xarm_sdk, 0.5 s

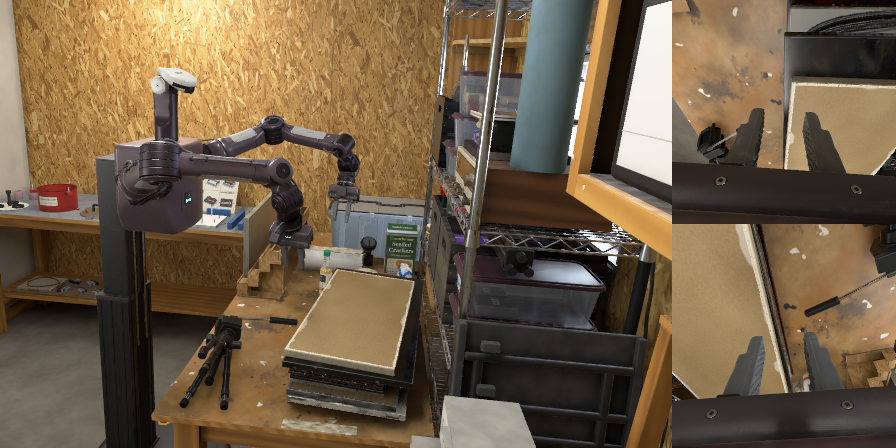R 518 -201 346, 4 35 -94, -99 12 0, 34. L 580 306 348, -4 -34 -94, 99 -12 0, 34. Base. Camera 810 -1599 861, -12 96 -27, 99 14 6
right.set_servo_cartesian([518.0, -200.5, 345.9, -180.0, 20.5, -97.0])
right.set_gripper_position(262)
left.set_servo_cartesian([580.3, 306.3, 348.5, 180.0, 19.8, 83.0])
left.set_gripper_position(262)
base.move(0.0, 0.0, 0.0)

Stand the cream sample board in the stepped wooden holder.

right.set_servo_cartesian([522.0, -235.3, 318.1, -166.7, 8.6, -78.4])
right.set_gripper_position(571)
left.set_servo_cartesian([580.4, 285.7, 319.1, 167.4, 7.8, 65.4])
left.set_gripper_position(571)
